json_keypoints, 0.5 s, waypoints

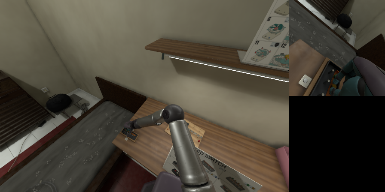R 303 551 35, 0 0 -100, -2 100 0, 1, tips 15 34 124, 16 57 126, 6 44 68, -10 41 61, -22 40 55. Base. Camera 12 200 896, 62 38 -69, 52 -85 0
{"arm": {"points": [302.5, 551.6, 155.2, 302.9, 541.1, 35.2, 302.5, 561.9, 35.2], "thumb": [15.1, 34.1, 124.4], "index": [16.0, 56.5, 125.7], "middle": [6.3, 43.5, 68.4], "ring": [-9.8, 40.9, 60.8], "little": [-21.5, 40.5, 54.9]}, "base": [0.0, 0.0, 0.000]}

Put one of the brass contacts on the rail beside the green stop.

{"arm": {"points": [302.5, 551.6, 151.2, 302.8, 541.6, 31.2, 302.4, 561.6, 31.2], "thumb": [15.1, 35.1, 124.4], "index": [16.0, 55.5, 125.7], "middle": [6.3, 43.5, 68.1], "ring": [-9.9, 41.1, 60.7], "little": [-21.3, 40.5, 54.7]}}
